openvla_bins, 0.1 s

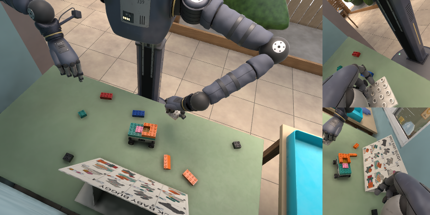R -319 -126 741, -8 59 80, 62 66 -43, 28, tips 15 17 124, 15 76 126, 7 44 74, -10 40 66, -21 39 60. L 63 23 935, -7 59 81, 75 57 -35, 36, tips 15 -13 111, 15 -82 112, 7 -45 63, -10 -42 57, -22 -41 52. Base. Camera 883, 8 -58 -81

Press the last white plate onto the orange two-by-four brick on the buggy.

128 128 128 128 128 128 76 128 128 128 128 128 128 128 128 128 128 128 128 128 128 128 117 132 120 129 119 115 54 128 128 128 128 128 128 128 128 128 128 128 128 128 128 128 128 128 128
